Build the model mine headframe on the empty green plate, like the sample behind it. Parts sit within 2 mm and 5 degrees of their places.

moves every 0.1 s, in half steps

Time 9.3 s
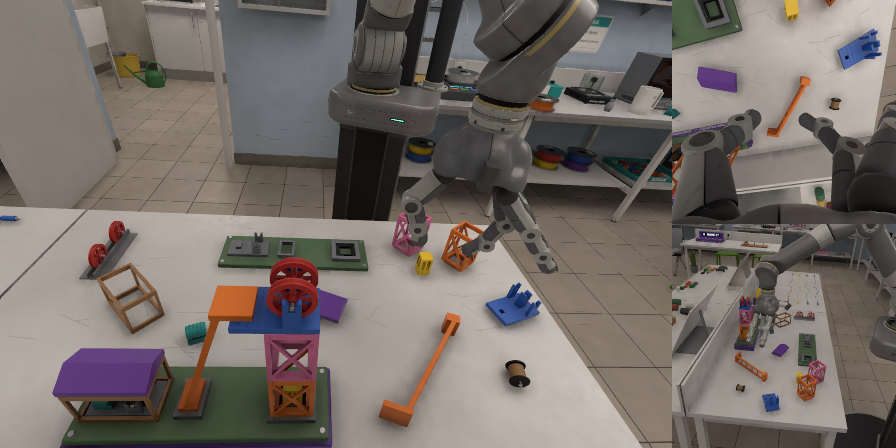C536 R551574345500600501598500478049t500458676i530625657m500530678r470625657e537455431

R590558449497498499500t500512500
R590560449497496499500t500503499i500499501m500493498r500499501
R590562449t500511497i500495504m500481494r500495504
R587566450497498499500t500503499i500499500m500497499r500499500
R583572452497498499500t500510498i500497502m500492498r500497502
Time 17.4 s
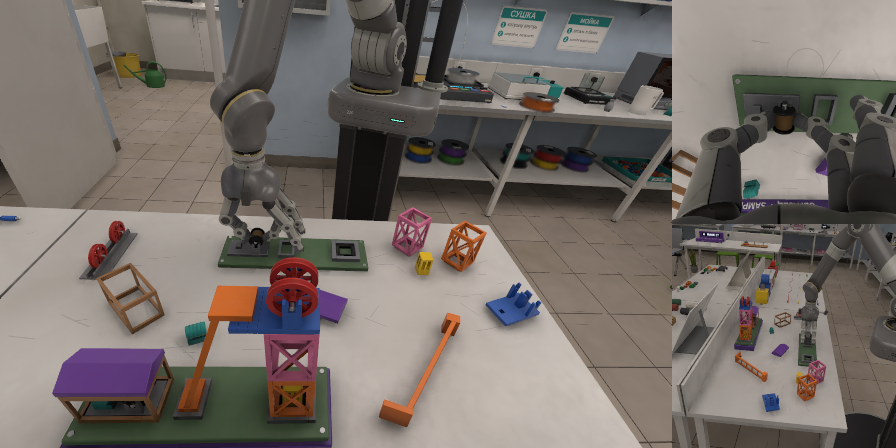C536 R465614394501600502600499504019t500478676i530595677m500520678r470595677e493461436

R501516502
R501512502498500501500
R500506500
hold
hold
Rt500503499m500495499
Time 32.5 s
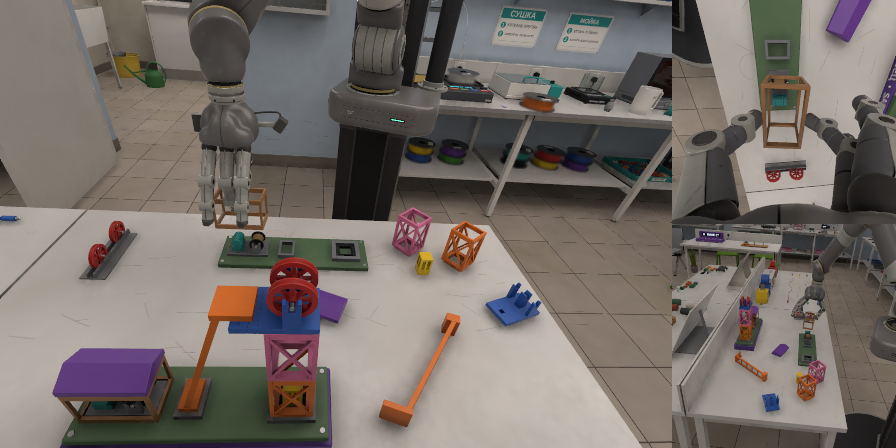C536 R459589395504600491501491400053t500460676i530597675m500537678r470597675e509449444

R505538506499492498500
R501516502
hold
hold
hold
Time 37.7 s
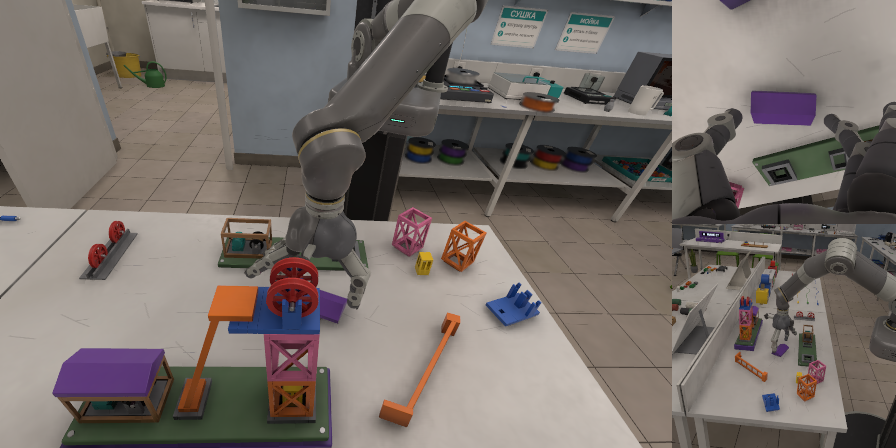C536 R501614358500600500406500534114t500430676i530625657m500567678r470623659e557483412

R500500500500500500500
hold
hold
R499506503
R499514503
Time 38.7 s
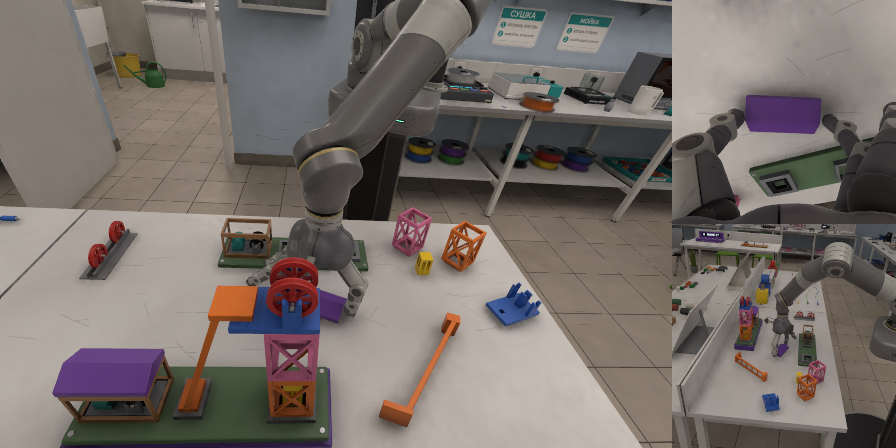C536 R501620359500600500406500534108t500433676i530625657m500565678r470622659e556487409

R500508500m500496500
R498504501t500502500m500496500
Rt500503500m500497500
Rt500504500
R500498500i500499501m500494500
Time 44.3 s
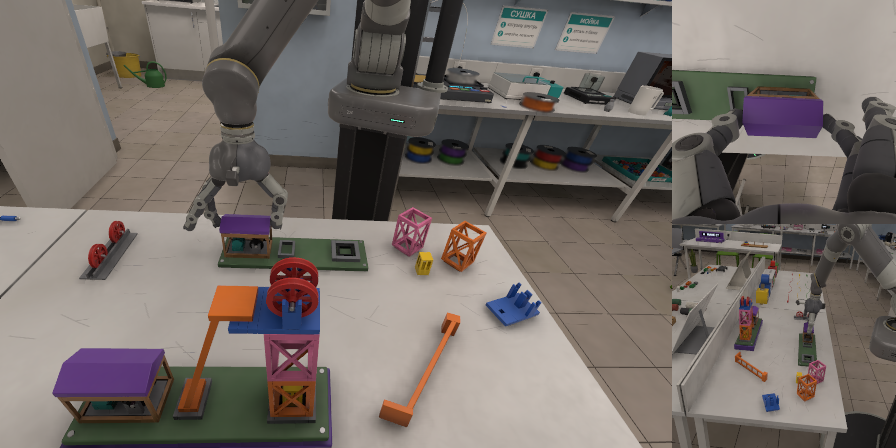C536 R460605395501600493400501496103t500434675i530607670m500561678r470607670e521462424

R500490500t500496500i500509494m500506500r500508495
R500470500i500512491r500512492
R504448500t500508500i500515488m500495500r500516488
R532428497506500499500t500516500m500488500
R563422495513500500500t500514500i500506495m500488500
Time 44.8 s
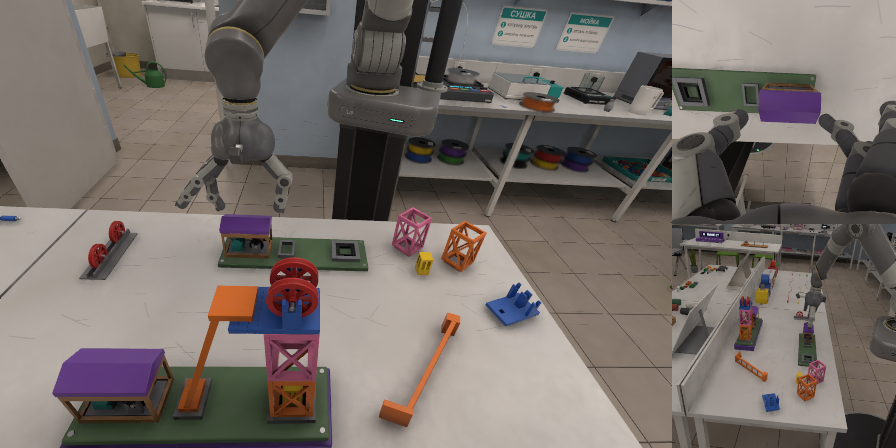C536 R463594395501600495400501496098t500438675i530622659m500560678r470622659e527457430

R594436490516500501500m500488500e589474533
R614458490514500502500m500488500e588484531
R623478490513500500500t500503500m500488500
R627490488511500499500t500505500m500488500
R628500490511500499500t500512500m500488500
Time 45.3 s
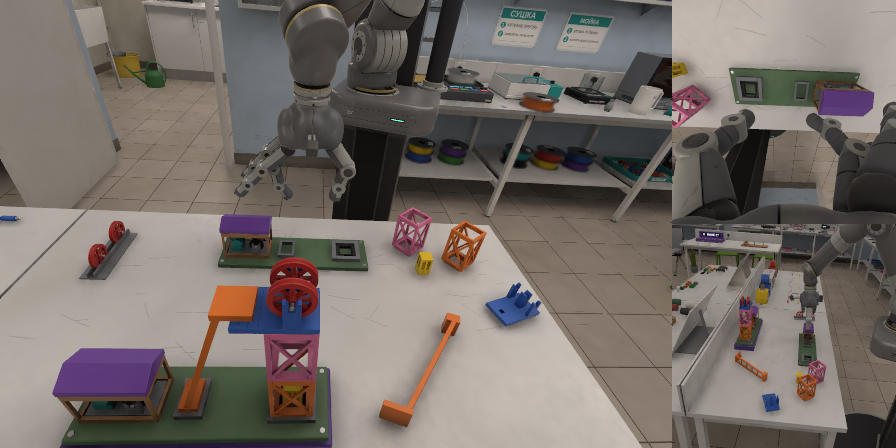C536 R493583392500600506400500497071t500448676i530625657m500541678r470624657e549451440

R628504490509500500500t500512500m500489500
R627510488509500500500t500512500m500495500
R625516489509500500500t500512500m500496500e564518510
R623524490508500498500t500502500m500496499e564524505
R621528489508500498500t500509498i500496504m500481495r500496504
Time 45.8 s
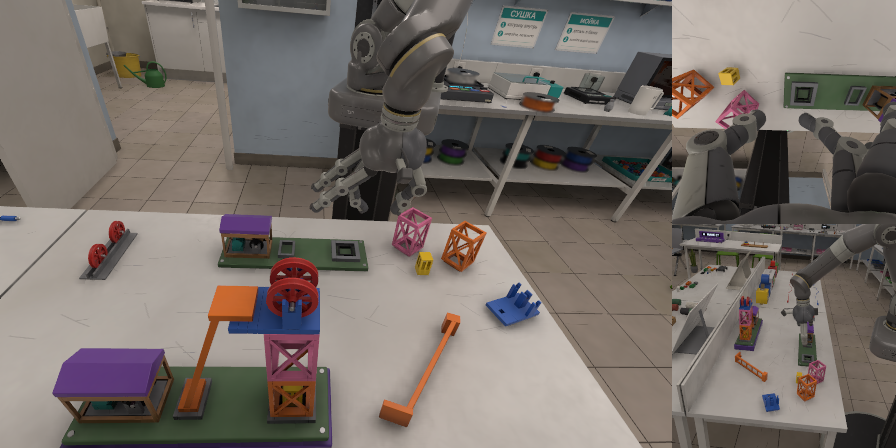C536 R529586389499599514400499497045t500463676i530625657m500531678r470624657e567455445

R619540490511500499500t500505500i500501500m500499500r500501500
R612552489511500499500t500510498i500497502m500490497r500497502
R596566491511500499500t500502501i500501499m500509503r500501499
R577574492510500497500i500503498m500507502r500503497
R543568496507500496500t500498501i500505496r500503497
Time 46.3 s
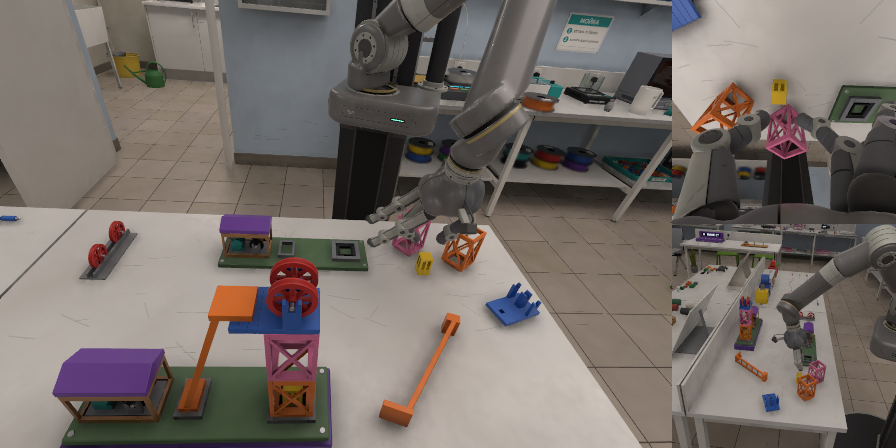C536 R559604387499597526400500497036t500469675i530623659m500528678r470621660e583469439

R514552497r500505496
R502528499499502498500
R498508501
hold
hold
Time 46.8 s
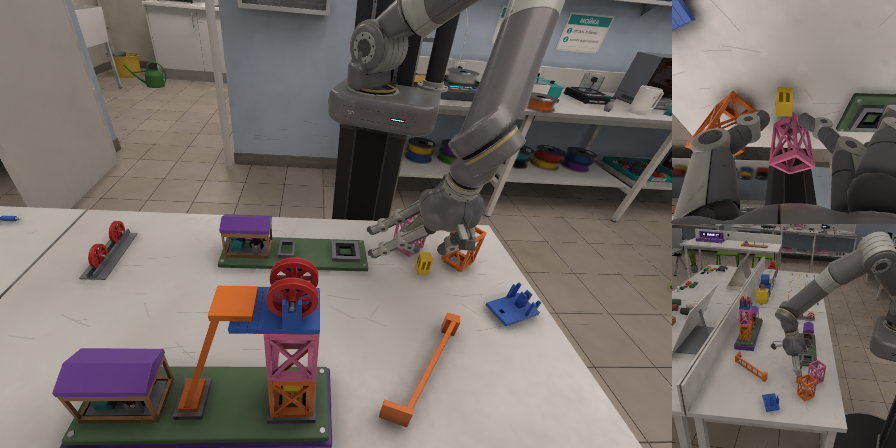C536 R560609387500596526400500498038t500468676i530625657m500530678r470624658e584474435

hold
hold
R498510501
R498520501500498500500t500504500m500496500r500501499
R498526501m500495500
R501526502t500504500m500495500e512520492
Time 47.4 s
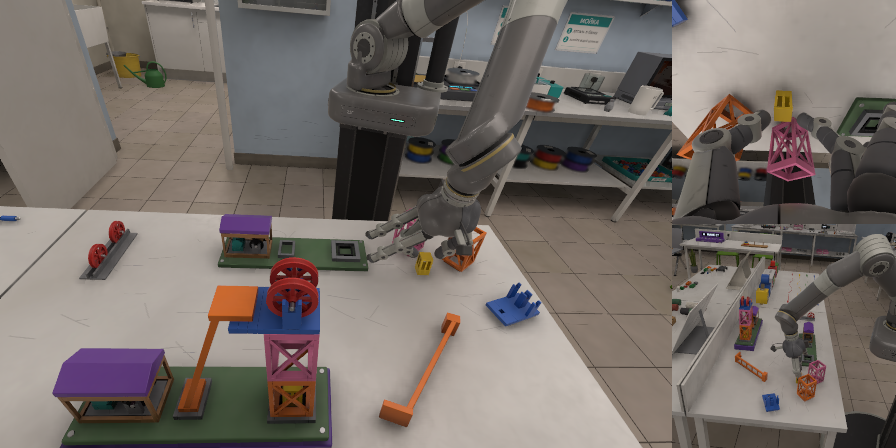C536 R559612387500597526400500497035t500470676i530625657m500528678r470623658e584476433

R500520500t500504500m500495500
R500510500t500504500m500495500
R500504500t500504500
Rt500502500m500496499
Rt500508497i500496503m500486495r500499501
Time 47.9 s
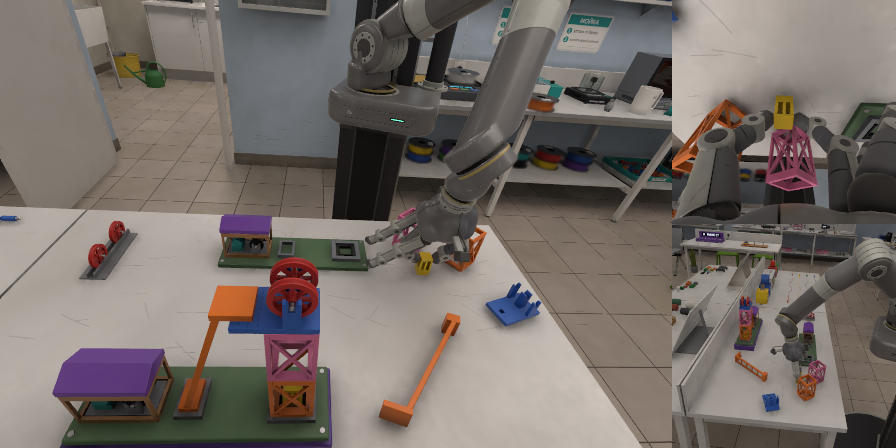C536 R559616387500597526400500497023t500475676i530625657m500521678r470623659e586478432

Rt500515495i500493506m500476490r500495504
R498492501t500516494i500493506m500476490r500492507
R498482501t500515495i500492506m500478491r500491507
R500468500t500513495i500492506m500480492r500492506
R500456500t500512496i500492506m500481493r500492505
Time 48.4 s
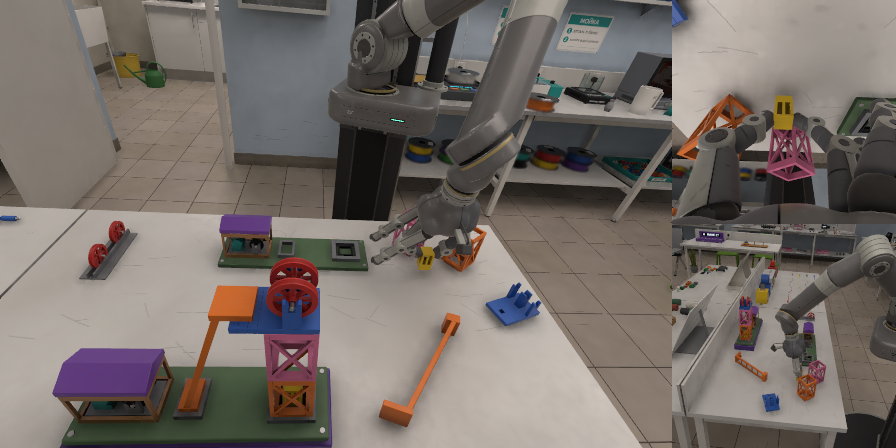C536 R559611387500597526400500497020t500476675i530613666m500520677r470612668e585476434

R500458500i500492505m500482493r500494504
R500466500t500511496i500492505m500483493r500494504
R500482500i500492504m500483494r500493504
R500494500t500510497i500492504m500484494r500496502
Ri500493504r500497501
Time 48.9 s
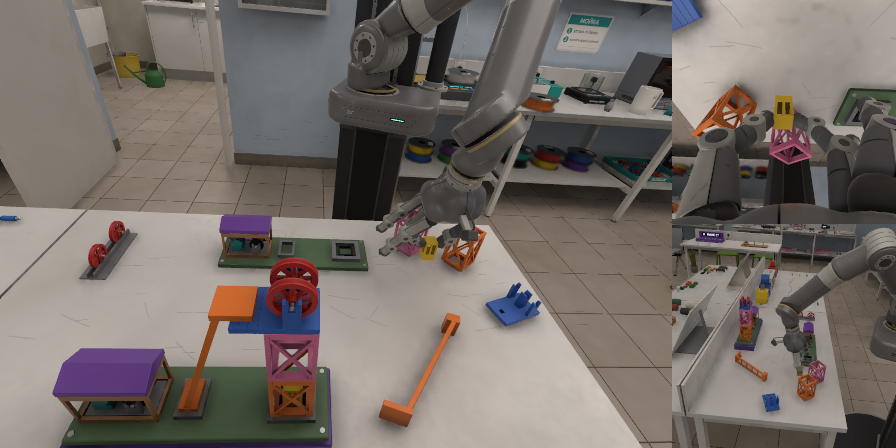C536 R559605387500597526400501497020t500476675i530601673m500520678r470602673e584471438

Ri500493503r500497501
R498496501m500485495r500496502
R494476501496500502500r500495502
R483456502495500503500r500495502
R454442506489498506500t500509497
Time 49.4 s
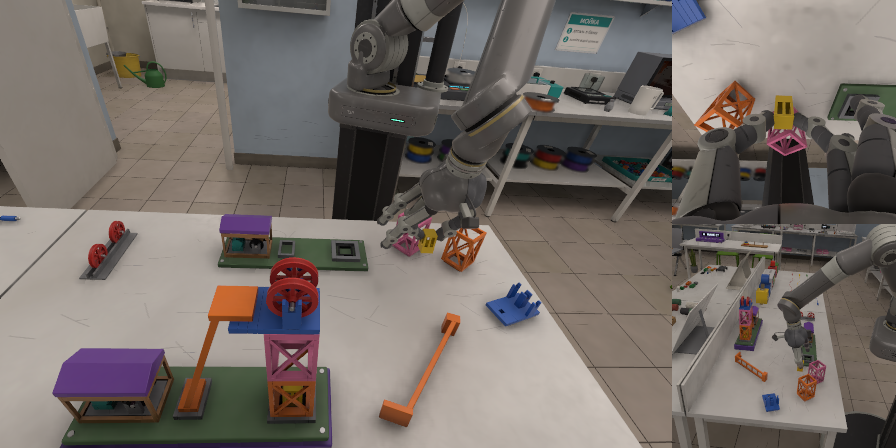C536 R556598388498597523400499497021t500476675i530595676m500520678r470596676e582467441

R424440510486498507500t500508497m500486495r500498501
R404456518487498509500
R392482522489500510500m500487495
R392512527492500511500e481494494
R397536531495500512500
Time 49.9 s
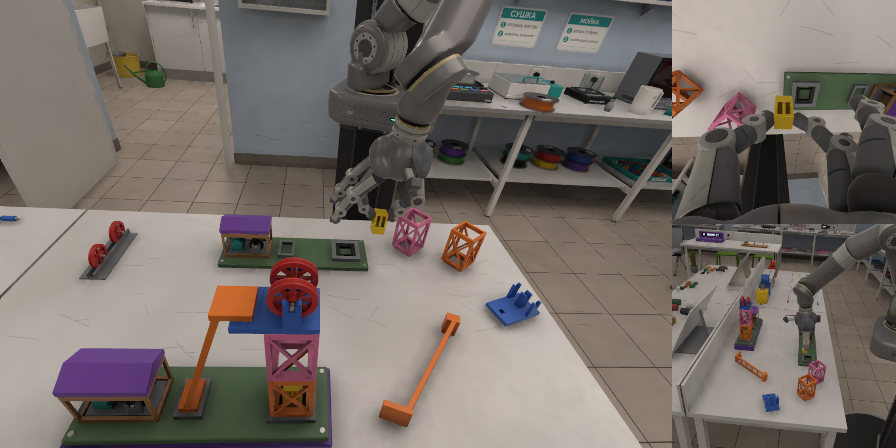C536 R528593393490599512401490496021t500476675i530595676m500520678r470595676e574457447

R417556532497500511500m500486495
R437570526496498509500
R465566516497498506500
R488548506497500504500
R499526503
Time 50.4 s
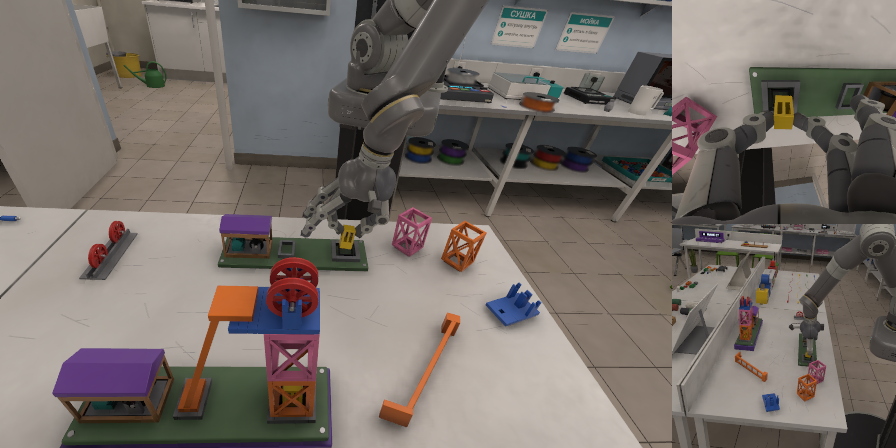C536 R516608398484598509401485496021t500476675i530595676m500520678r470595676e571463436

hold
hold
hold
R502508499500502500500
R502514499501502502500
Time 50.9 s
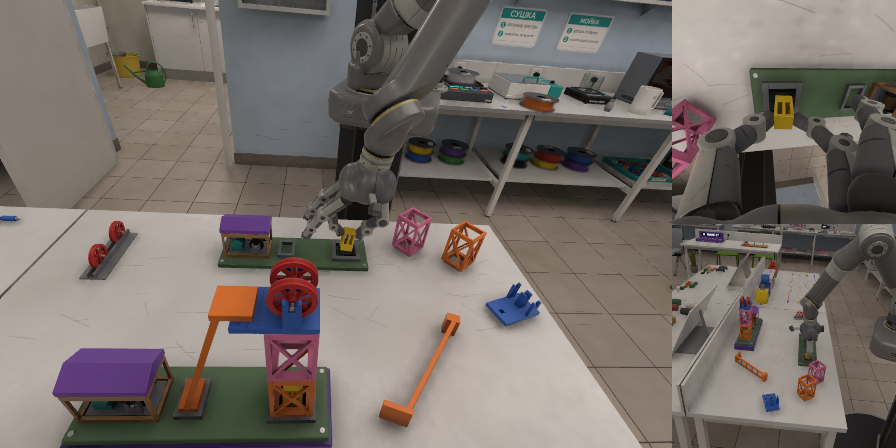C536 R517610398484598509401484497021t500476675i530595676m500520678r470595676e572464435

R501510502501502502500
hold
R502500504
R504502503501500497500
R499504498509500491500
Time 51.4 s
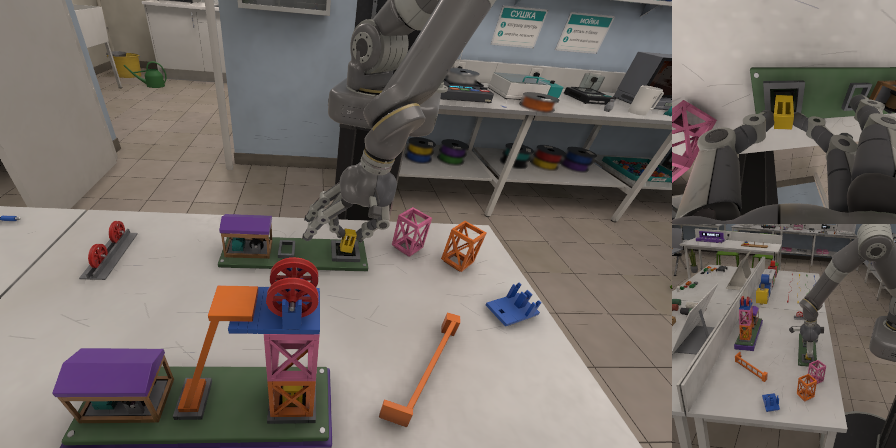C536 R517611398484598510401484498021t500476675i530595676m500520678r470595676e572465434

R493504490519500484500
R489506488520500483500
R491508491517500485500
R493506495511500490500
R496506497
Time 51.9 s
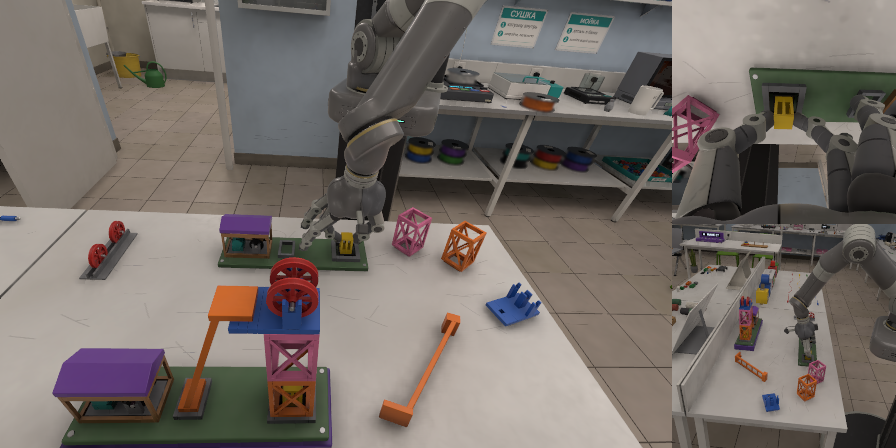C536 R515613396497597525400498496021t500476675i530595676m500520678r470595676e564470424

R499504498
hold
hold
Rt500506498m500489496
R500498500t500502499m500496499
Rt500499500m500501500
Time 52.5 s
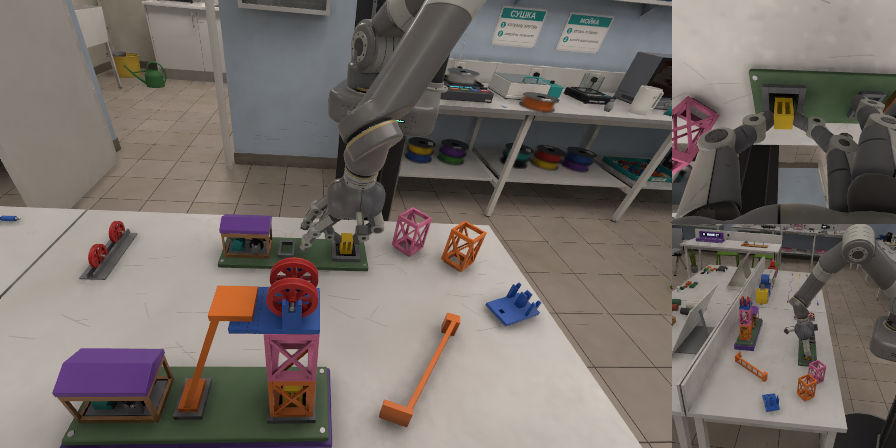C536 R515613396497597525400498496021t500476675i530595676m500520678r470595676e563471424

Rt500498500m500502500
R500498500t500497500m500503500
R500492500t500496500m500504500
R500472500t500495500i500514493m500506500r500515492
R504450500499498498500i500517491r500520489
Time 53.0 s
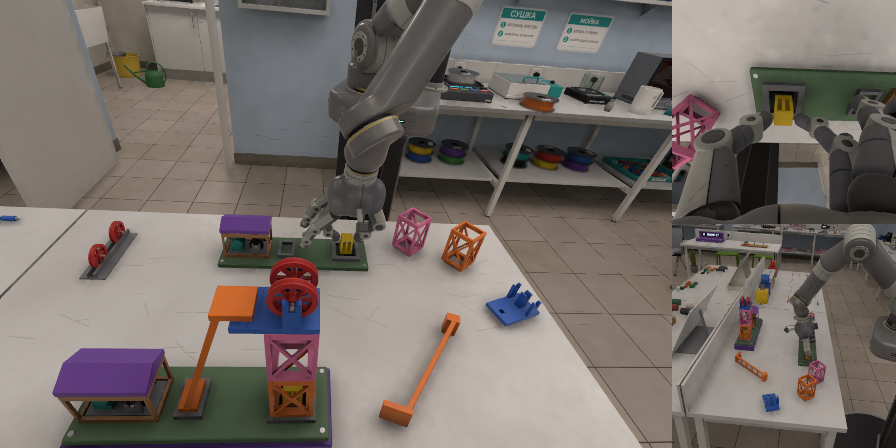C536 R515612396497597525400498496029t500472675i530595676m500525678r470595676e563469425

R526428502496488497500t500489501i500517490m500511500r500520488
R551418503493480499500t500483501i500516489m500517500r500515489
R581424503493476499500i500513490m500515500r500511491
R600438502492474497500t500490500i500509493e526452590
R609452502492472497500i500505496
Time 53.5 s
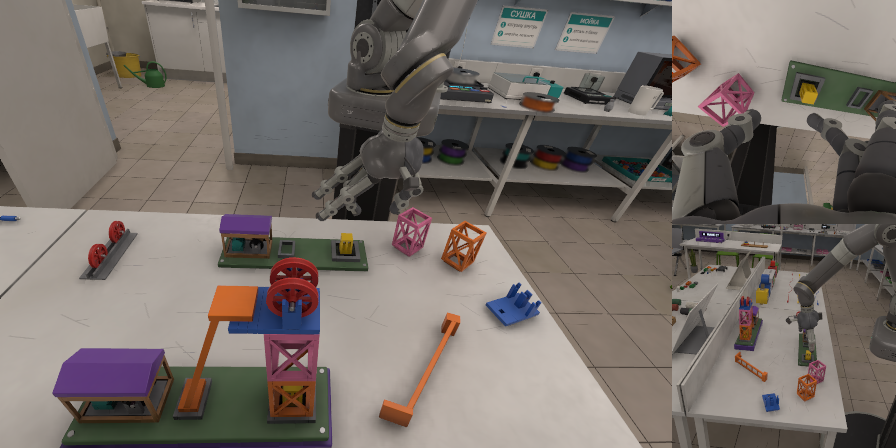C536 R529592396495598518402499481063t500456676i530621660m500543678r470621660e567453448

R615462504492474497500r500502498
R618472502494476497500
R617480500494474497500
R617492500493472495500
R615506501492470493500
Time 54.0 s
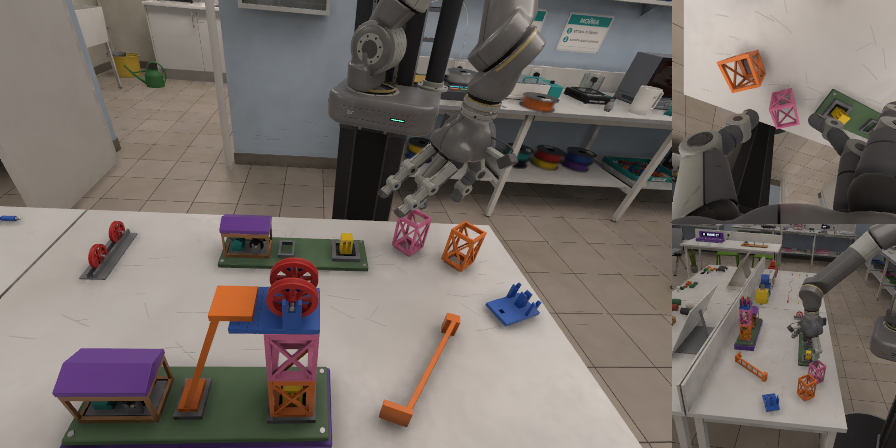C536 R564584397494600508411499454068t500453676i530625657m500545678r470624657e571448464

R601532499491466491500
R579554500490466489500
R545556499494478492500
R514546502495490496500
R501528502
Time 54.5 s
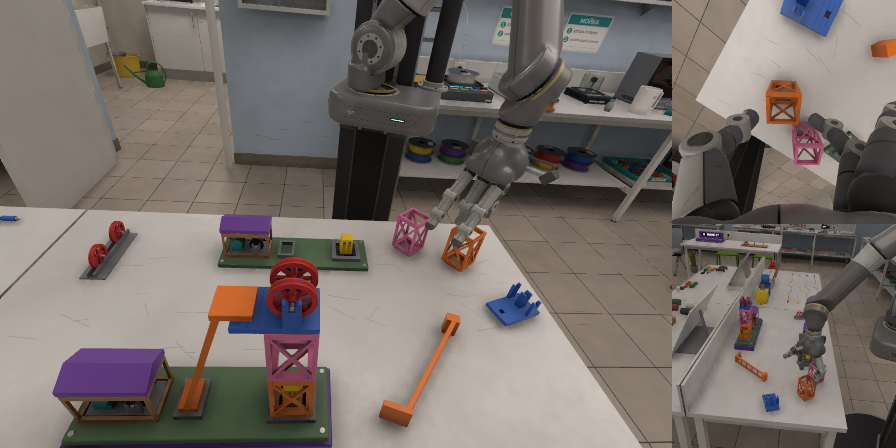C536 R583594396499600501424500435068t500453676i530625657m500545678r470624657e577452461

hold
hold
hold
R497508499
R497518499t500504500m500496500
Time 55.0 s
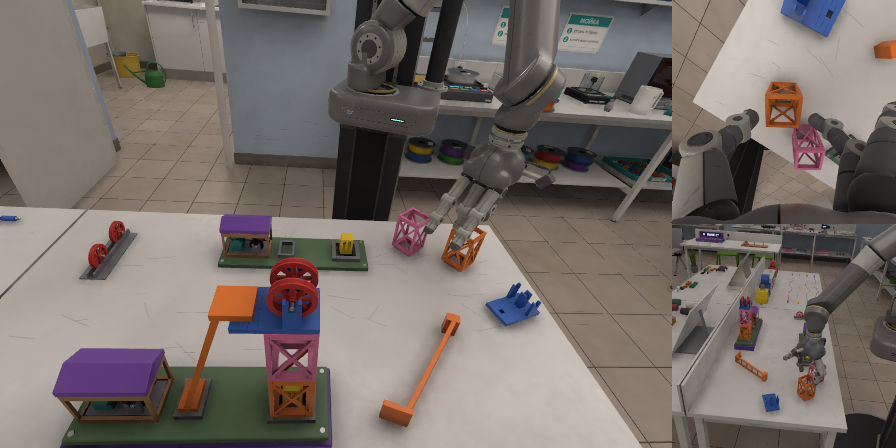C536 R583597397500600500425500434068t500453676i530625657m500545678r470624657e578452460

R498526501t500505500m500495500e513514486
R500526500t500505500m500495500e513514486
R500518500t500505500m500495500e508510489
R500510500t500505500m500495500e503506494
R500504500t500504499m500494499r500499501e501502497
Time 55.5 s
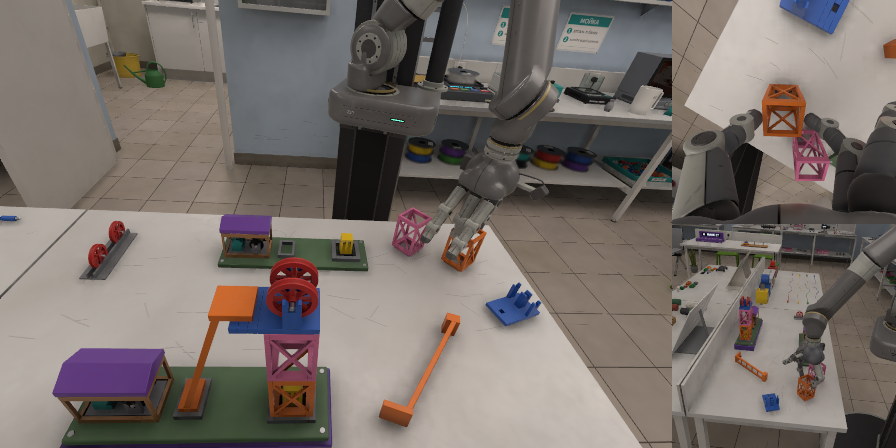C536 R582603397500600500425500434055t500459676i530625657m500538678r470624657e580455457

Rt500512497i500497503m500483496r500496504e499500498
Rt500514497i500492507m500480495r500493506
Rt500512498i500491508m500482496r500492506
R500492500i500491507m500484496r500492506
R500482500t500509498i500491506m500486497r500492506
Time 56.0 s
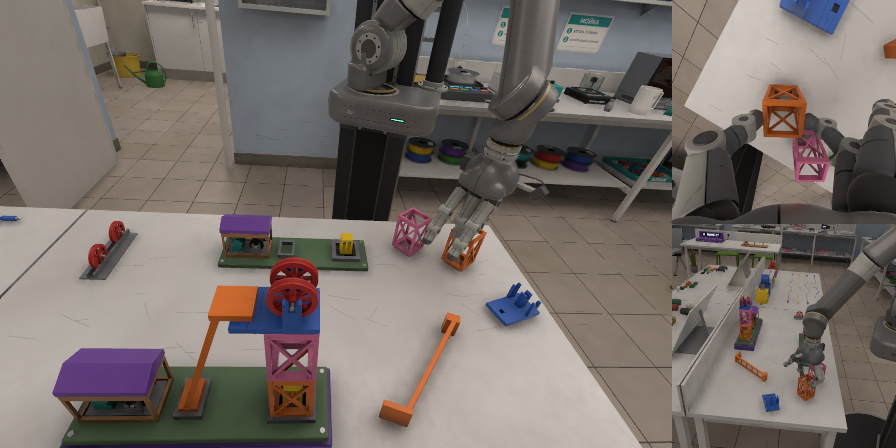C536 R583602396500600500425500434050t500462676i530616665m500535678r470616664e580455457

R498468501t500508499i500493505m500488498r500492505
R498456501t500507499i500492505m500490498r500492505
R500456500t500506499i500492505m500491498r500492505
R500466500i500495503r500492505
R500482500t500505499i500496502m500492498r500492505
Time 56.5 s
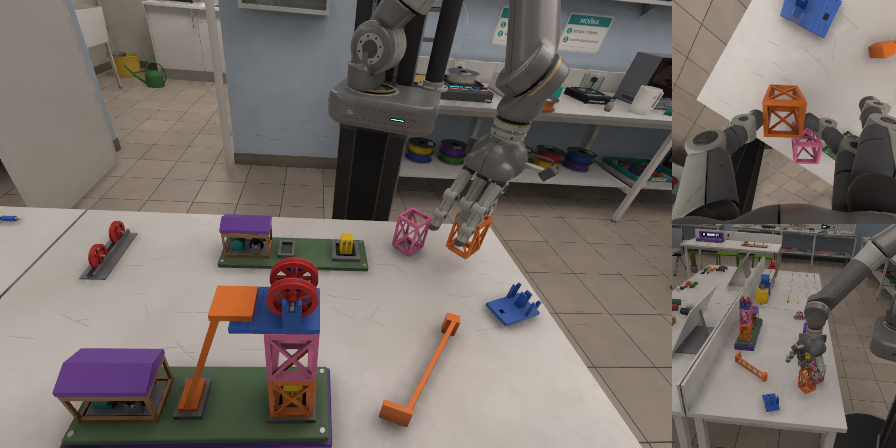C536 R582593397500600500425500434051t500461676i530605672m500536678r470605671e576450463

Ri500498501r500495503
Rr500498501
Ri500499500m500491498
R500496500500498500500t500506499i500498501m500490498r500499500
R496476500502496499500i500497501r500498501
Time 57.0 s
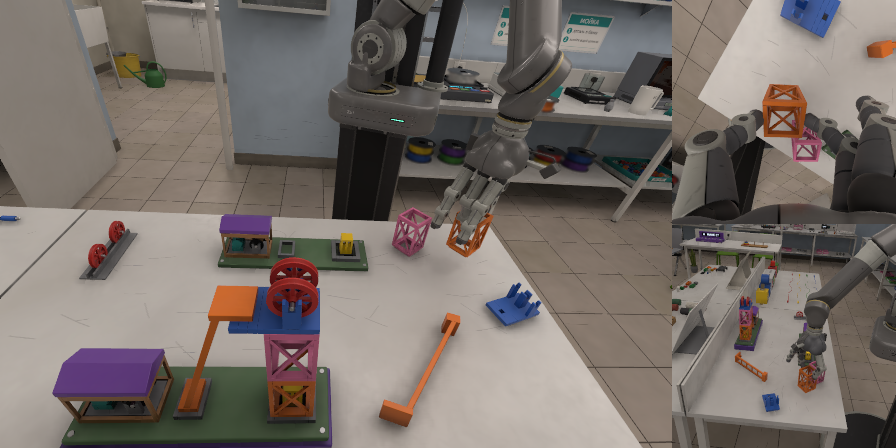C536 R582591397500600500425500434051t500461676i530601674m500536678r470599675e575450463

R488454499502492499500i500496502r500497501
R466436500502482499500i500496502r500497501
R438426498504474500500i500496502
R415430497505468502500e434470521
R402442497505466502500
